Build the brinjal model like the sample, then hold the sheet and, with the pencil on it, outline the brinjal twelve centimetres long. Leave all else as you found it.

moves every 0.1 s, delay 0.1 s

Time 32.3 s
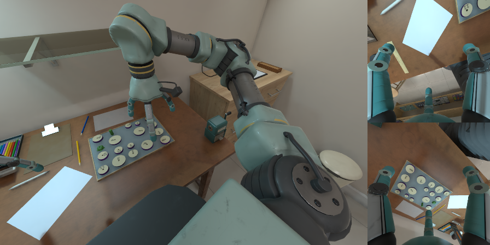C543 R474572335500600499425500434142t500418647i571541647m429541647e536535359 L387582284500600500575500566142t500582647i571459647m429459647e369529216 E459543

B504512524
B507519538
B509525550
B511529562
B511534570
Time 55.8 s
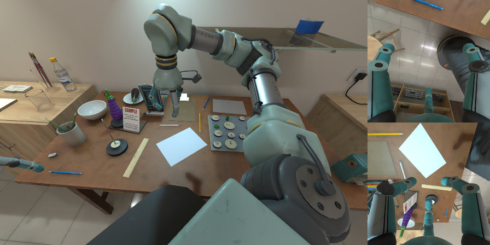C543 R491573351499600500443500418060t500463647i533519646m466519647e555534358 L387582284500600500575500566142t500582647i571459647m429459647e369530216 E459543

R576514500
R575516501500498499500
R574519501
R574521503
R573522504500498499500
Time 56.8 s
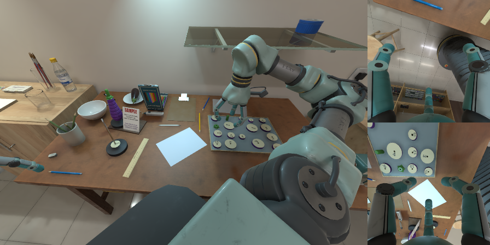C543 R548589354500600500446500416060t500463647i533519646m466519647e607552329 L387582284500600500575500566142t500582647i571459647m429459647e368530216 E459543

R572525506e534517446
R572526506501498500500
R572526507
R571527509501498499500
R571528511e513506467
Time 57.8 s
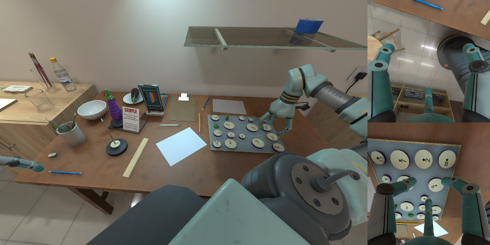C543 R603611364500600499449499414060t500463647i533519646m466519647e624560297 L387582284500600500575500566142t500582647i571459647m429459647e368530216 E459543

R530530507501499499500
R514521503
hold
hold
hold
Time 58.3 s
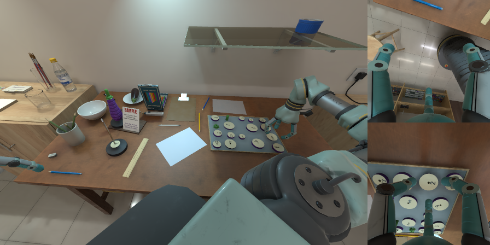C543 R613621366500600500450500413060t500463647i533519646m466519647e624563296 L386582284500600500575500566142t500582647i571459647m429459647e368530216 E459543

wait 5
R499498498
R498498498
hold
hold
hold
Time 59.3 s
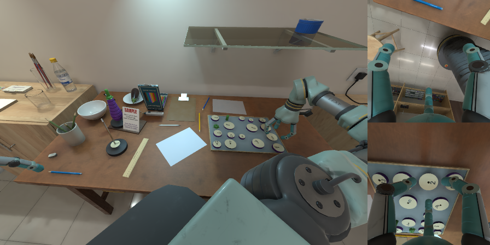C543 R613621366500600500450500413060t500463647i533519646m466519647e624563296 L386582284500600500575500566142t500582647i571459647m429459647e368530216 E459543

R499507499
R499514499t500504500i496498500m504498500
R499519499t500504499m504498499
R499518499t500505499i495497499m506497499
R499513499t500502500i499499500m502499500e498510501
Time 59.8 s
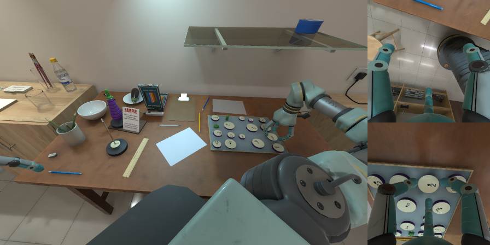C543 R613625366501600500450500413053t500466646i530517646m470518646e624564297 L386582284500600500575500566142t500582647i571459647m429459647e368530216 E459543

R499509499t500504499i496498499m504497499
R500507498t500499501i501501501m499500501
R500507498
R500506498t500497501
hold
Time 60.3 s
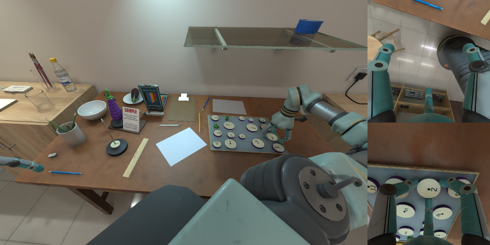C543 R613629366500600500450500413050t500467647i529517647m472516646e623567297 L387582284500600500575500566142t500582647i571459647m429459647e368530216 E459543

Rt500506499i496498500m504498500
hold
Rt500501499
Rt500502499i496499499m503499499
Rt500504499i494498499m505498499
hold
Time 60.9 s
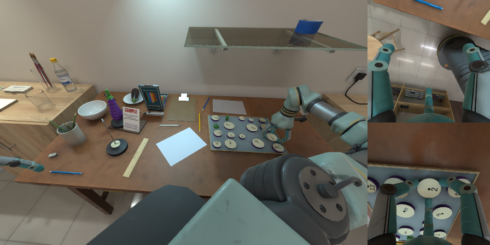C543 R613629366500600500450500413049t500468646i529516646m472515646e623567297 L387583284500600500575500566142t500582647i571459647m429459647e369530217 E459543

Ri494498499
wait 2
R501499499
R501495499
R501489499
R500483499
R497473498
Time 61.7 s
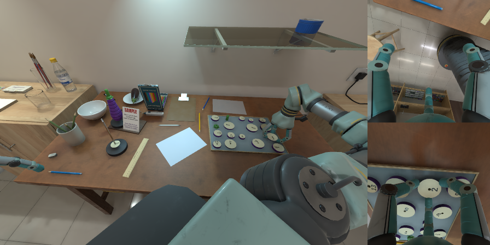C543 R613628366500600500450500413047t500469647i529516646m472516646e623567296 L387582284500600500575500566142t500582647i571459647m429459647e368530216 E459543

R492465498
R481465496e501488502
R470470495i494498498m506498498e499493506
R461476493
R456479493
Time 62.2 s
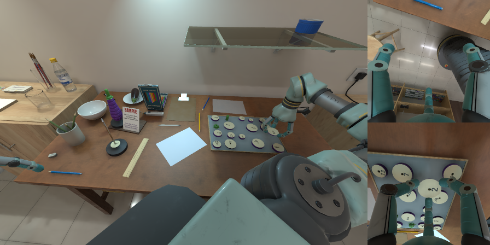C543 R607617365501600500450501413047t500469647i528516646m473516646e624562297 L386582284500600500575500566142t500582647i571459647m429459647e368530216 E459543

R454481492500500501500
R453482492
R453482492
R453481492e493499519
R453482492500501500500
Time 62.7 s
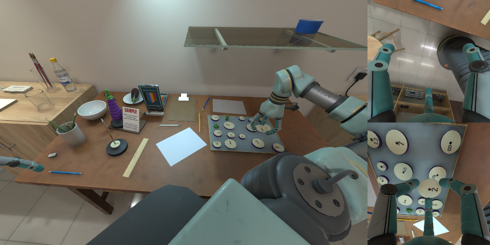C543 R589610363500600500450500413047t500469647i528516646m473516646e623561301 L387582284500600500575500566142t500582647i571459647m429459647e368530216 E459543

R453482492
R453482493
R453481493
R454481493
R454481493
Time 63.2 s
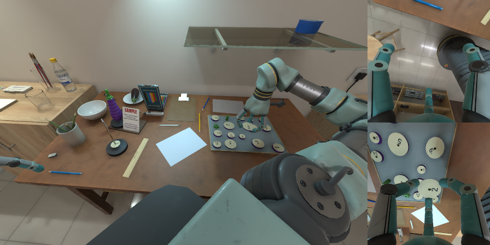C543 R570603360501600500449501414047t500470647i528516646m473516646e619559310 L387582284500600500575500566142t500582647i571459647m429459647e368530216 E459543

R454482493
R453482493
R453482493500501501500
R453482494
R453482494
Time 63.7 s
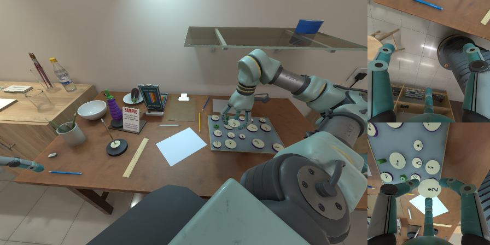C543 R552597358500600500449501414047t500470647i528516646m473516646e612555322 L387582284500600500575500566142t500582647i571459647m429459647e368530216 E459543

R453483494
R453483495
R452483495
R452483495
R452483495e460479531
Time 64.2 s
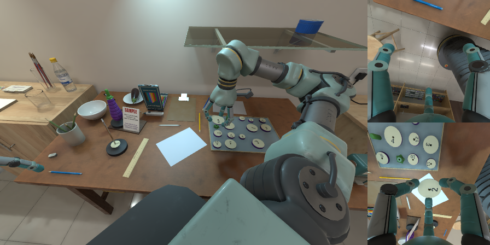C543 R534591357500600500449500414047t500470647i528516646m473516646e601549336 L387582284500600500575500566142t500582647i571459647m429459647e369530216 E459543

R453484495
R455484496500501500500
R467488497
hold
Ri495497499m506499498
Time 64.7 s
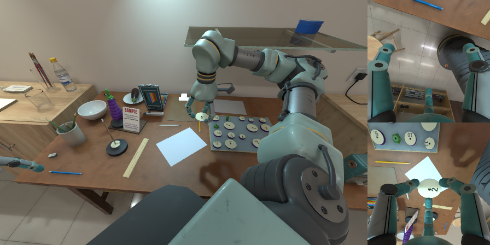C543 R517585356501600500448501415047t500470647i528516646m473516646e586542347 L387583284500600500575500566142t500582647i571459647m429459647e369530216 E459543

R499498499500500501500
hold
hold
R485494498
R471490497
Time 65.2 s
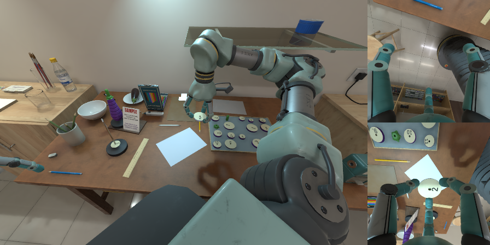C543 R516585356500600500448500415047t500470646i529516647m473516646e584541347 L387582284500600500575500566142t500582647i571459647m429459647e369530216 E459543

R458486496
R453484496t500502499i493499498m505498499
R452484496
R452484496
R453484495
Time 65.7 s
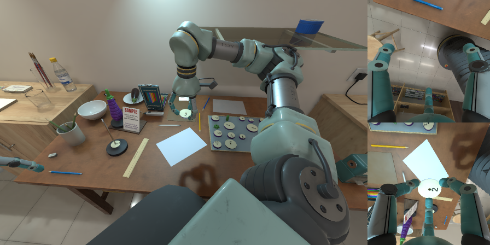C543 R500580355500600500448500415047t500470646i528517646m473516646e571537353 L387583284500600500575500566142t500582647i571459647m429459647e369530216 E459543

R453484496e452483509
R452485496500501500500
R452486497
R452488496
R452489497
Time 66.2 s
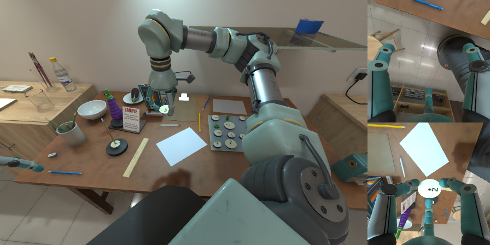C543 R481575354501600500447500415047t500470646i528517646m473516646e552530357 L387582284500600500575500566142t500582647i571459647m429459647e369529216 E459543

R451490497501501501500
R451491497
R451492497
R451494497500501501500
R451495497500502500500
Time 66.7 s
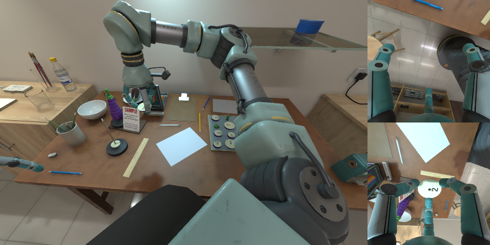C543 R462571353500600500446500416047t500470646i528517646m473516646e533526357 L387582284500600500575500566142t500582647i571459647m429459647e369529216 E459543

R451496498
R451497497
R451498497500501501500
R451500497501502501500
R452502497
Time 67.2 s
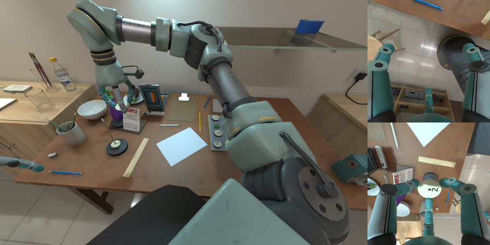C543 R443571353501600500445500417047t500470646i528517646m473516646e514524353 L387582284500600500575500566142t500582647i571459647m429459647e369529216 E459543

R452504497501502501500
R453507497
R459513497500502500500
R467519498
R479523498
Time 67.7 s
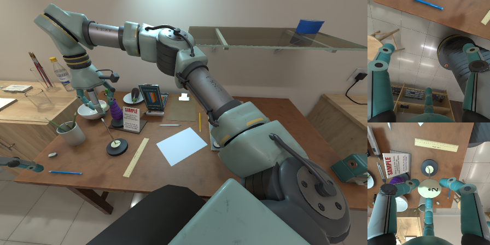C543 R424574352501600500443500418047t500470646i528517646m473516646e495525346 L387582284500600500575500566142t500582647i571459647m429459647e369529216 E459543

R489524499
R496518499
R500510500
hold
R501500499500500501500
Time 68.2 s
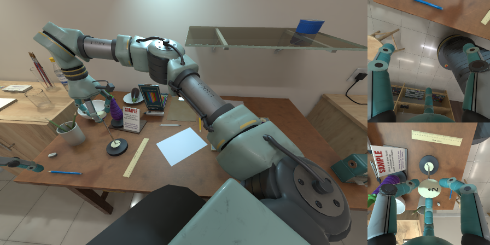C543 R419581352501600500442500418047t500470646i528517646m473516646e489530344 L387582284500600500575500566142t500582647i571459647m429459647e369529216 E459543

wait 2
R502499499
Rt500502500i495497499m506497499
hold
R503499500
R504499501
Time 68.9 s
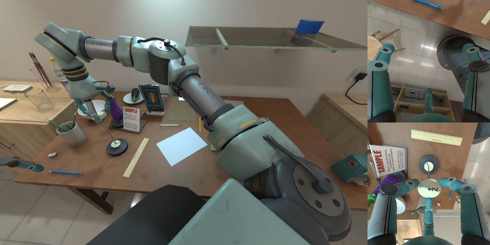C543 R419582352500600500442500418047t500469647i529516646m473516647e490531344 L387582284500600500575500566142t500582647i571459647m429459647e369529216 E459543

R505500502i493498498m505497498
hold
R503501500
R502504500
R501509499
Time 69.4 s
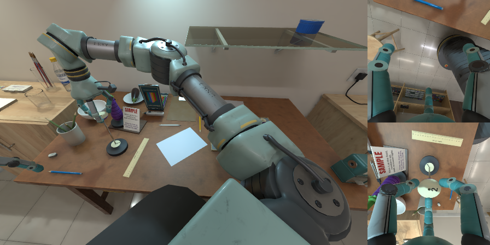C543 R420582352500600500442500418047t500469647i528516646m472515646e490531345 L387582284500600500575500566142t500582647i571459647m429459647e369529216 E459543

R501515499
R501523499
R502534500
R502543500
R502550500
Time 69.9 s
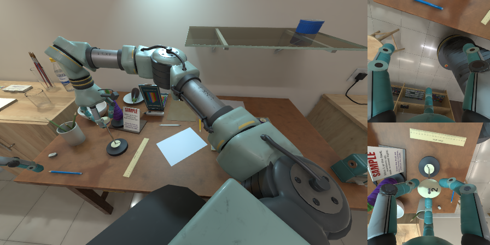C543 R420590352500600500442500418047t500469647i528516646m472515646e491535346 L387582284500600500575500566142t500582647i571459647m429459647e369529216 E459543

R502548499i495497499m506499498
R502540499
R502528499t500501499i498498499m503499499
R502516500t500499500i499500500m500499500
Rt500498500i501501500m498500500
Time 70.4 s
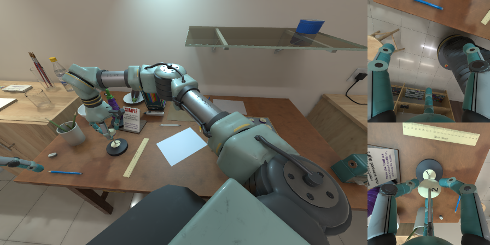C543 R420607352500600500442500418048t500469646i529516646m472516646e491547348 L387582284500600500575500566142t500582647i571459647m429459647e369529216 E459543

Rt500497500i502502500m498501500
Rt500496500i503502500m497502500
Ri503502500
Rt500497500i501500500
R501498499
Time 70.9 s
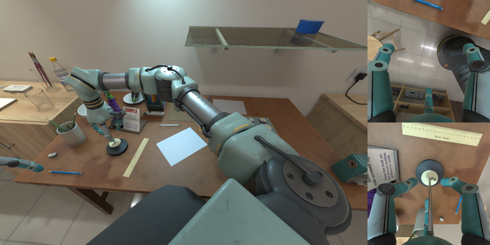C543 R420608352500600500442500418057t500464647i532519646m468518646e491548348 L387582284500600500575500566142t500582647i571459647m429459647e369529216 E459543

hold
hold
hold
Ri501500500
R503499500
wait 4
R501487499t500497500i503502500m497502500
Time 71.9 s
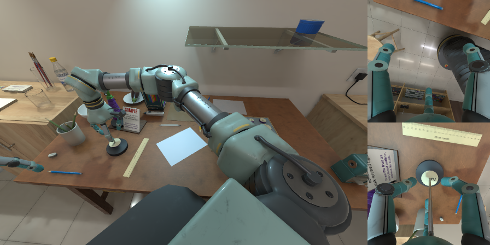C543 R421608352500600500442500418058t500463647i532518646m468518646e492548348 L387582284500600500575500566142t500582647i571459647m429459647e369529216 E459543

R502474499
R504454499
R509440499t500499500
R519432500
R529432500
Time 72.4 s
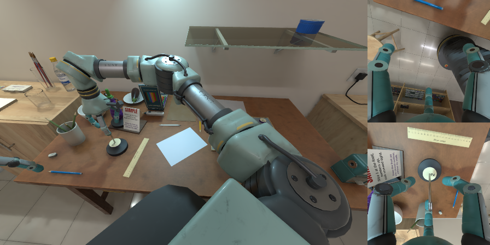C543 R422595352500600500442500418064t500460647i535520646m465520646e492541348 L387582284500600500575500566142t500582647i571459647m429459647e369529216 E459543

R543439501
R555449501500499500500e546471514
R565462502e557482518
R572474502
R576484502500499499500
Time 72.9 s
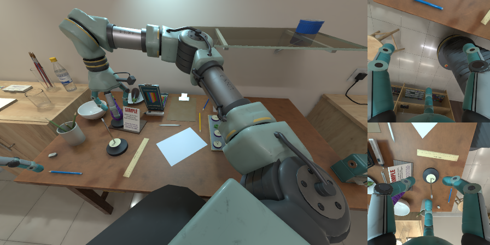C543 R440574353499600501443500418064t500460647i535520646m465520646e508527352 L387582284500600500575500566142t500582647i571459647m429459647e369529216 E459543

R578491501499498499500
R578495501
R578498501499498499500
R578501501500496499500
R577507501500494499500
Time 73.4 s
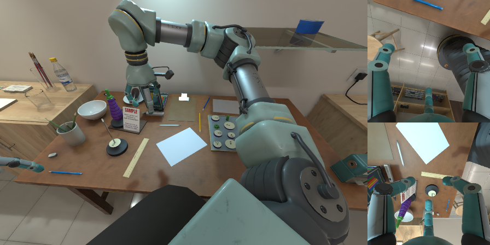C543 R470571354500600500445500417064t500460647i535520646m465520646e536526357 L387582284500600500575500566142t500582647i571459647m429459647e369530216 E459543

R575514502500489500500
R573522502499485499500
R571529502500482499500
R570533501500481499500
R568535500500481500500
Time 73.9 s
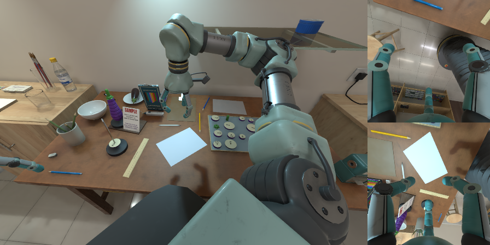C543 R498579355500600500459500409064t500460647i535520646m465520646e565533355 L387582284500600500575500566142t500582647i571459647m429459647e369530216 E459543

R568536499500481500500
R567536499500482500500
R567537499500482499500
R567536499500482499500
R567537499500481499500
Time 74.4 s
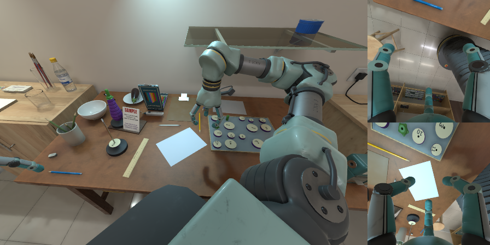C543 R525593355499600500484500401064t500460647i535520646m465520646e591545343 L387582284500600500575500566142t500582647i571459647m429459647e369530216 E459543

R566538498500481499500
R564541498500481499500
R559543498500481499500e537523453
R551544498501482500500
R537541498501487500500
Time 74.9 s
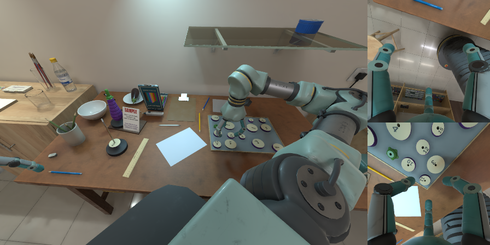C543 R550610355500600499509499400064t500460647i535520646m465520646e610555324 L387582284500600500575500566142t500582647i571459647m429459647e368530216 E459543

R523535498
R511523498
hold
hold
hold
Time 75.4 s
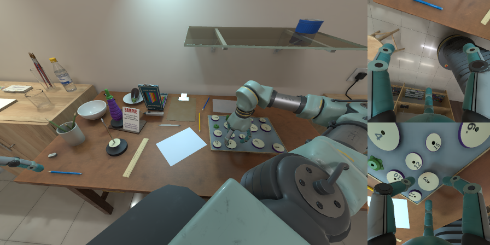C543 R557621355500600500518500402064t500460647i535520646m465520646e616559316 L387582284500600500575500566142t500582647i571459647m429459647e368530216 E459543

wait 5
R499498499
hold
hold
R498507499
R498515499t500504500i497498500m503498500
R499519499t500503500
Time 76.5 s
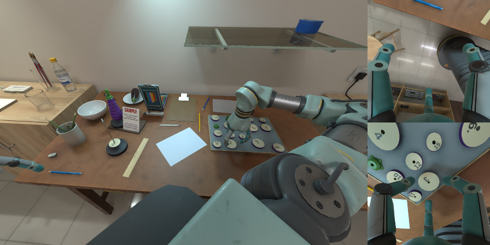C543 R557622355500600500518500402064t500460647i535520646m465520646e616559316 L387582284500600500575500566142t500582647i571459647m429459647e368530216 E459543

R500518499t500504499i495497499m505497499
R500513499t500501500i499500500m501500500
R500509499500500500500t500504499i496498499m504498499
R500508499t500499501i501501501m499501501
R500507499t500499501i500500501m500500501
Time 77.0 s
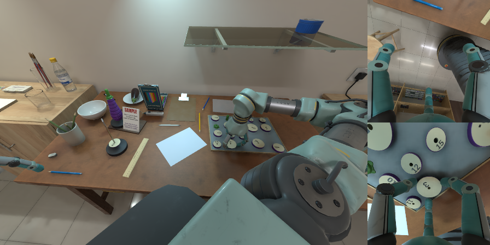C543 R557628355500600500518500402054t500465646i530517646m470517646e615559317 L387582284500600500575500566142t500582647i571459647m429459647e368530216 E459543

R500506499
hold
Rt500506499i496498500m504498500
hold
hold
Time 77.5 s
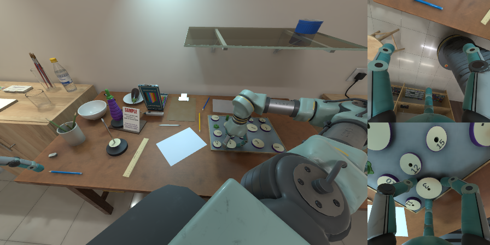C543 R557629356500600500518500402054t500466647i532518646m470517646e615559318 L387582284500600500575500566142t500582647i571459647m429459647e369530217 E459543

Rt500501500i497499500m502499500
Rt500503499i494497499m505497499
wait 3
R501499499
R501495499e500503499
R501490499e501502498
R500484499e500502499
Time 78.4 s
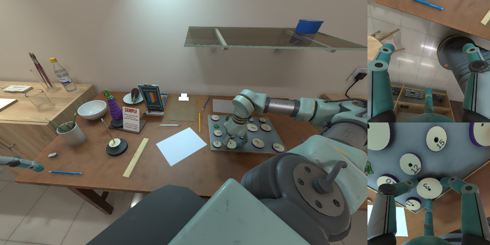C543 R557629355500600500518500402053t500467646i531517646m470517646e615559317 L387582284500600500575500566142t500582647i571459647m429459647e369530216 E459543

R498474499e499500501
R495466498
R486462498500502500500
R476463497500504500500
R467466497500506500500
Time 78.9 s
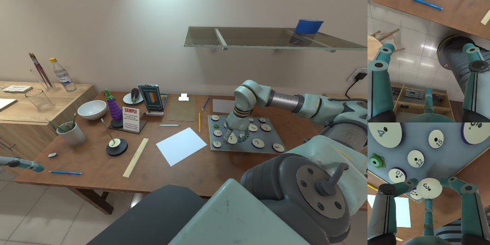C543 R555619355500600500517500401052t500467646i531517646m470517646e615559317 L387582284500600500575500566142t500582647i571459647m429459647e368530216 E459543

R461469497500506500500
R459471496500506500500t500504499m506498499
R459472496500506500500
R459472495500507500500
R459473495500507500500
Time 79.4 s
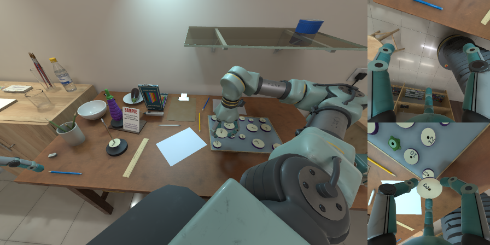C543 R540607354500600500509500400052t500467646i531517647m471517646e607554329 L387582284500600500575500566142t500582647i571459647m429459647e369530216 E459543

R458473495500507500500
R458474495500506500500
R458474495500506500500
R458474494500506500500
R458474494500506500500e460476525
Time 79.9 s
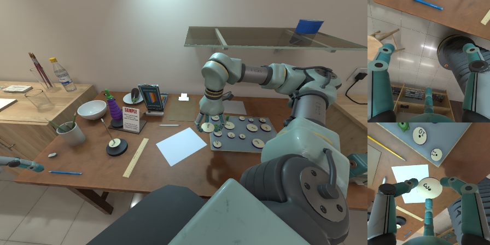C543 R524598353500600500500500400052t500467646i531517647m471517646e594547341 L387582284500600500575500566142t500582647i571459647m429459647e369530216 E459543

R457475494500506501500e458477523
R457475495500506501500
R457475495500507501500
R457475496500507500500
R457476495500508500500
